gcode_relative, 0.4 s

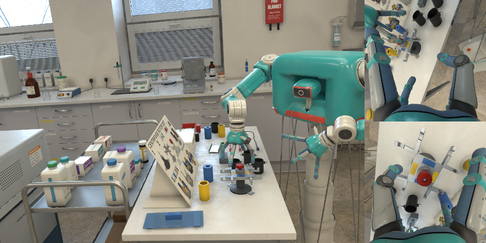R 505 -13 131, 3 -1 -100, 54 -84 2, 113, tips 0 -63 124, 96 0 109, 0 64 124, -95 0 110. L 370 179 159, 25 -72 -65, -94 -34 1, 65, tips 0 39 123, 95 0 110, 0 -39 123, -96 0 109. Base. Camera 1330 990 679, -48 -83 -28, -85 52 -8

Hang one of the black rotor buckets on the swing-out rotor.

T1 G91 G1 X-12.1 Y-82.2 Z7.9 A1.7 B-6.7 C-10.0 S87.5
T1 M100 (thumb) 0.0 7.7 0.0
T1 M100 (middle) 0.0 -14.9 -0.2
T2 G91 G1 X0.0 Y0.0 Z0.0 A0.0 B0.0 C0.0 S65.2
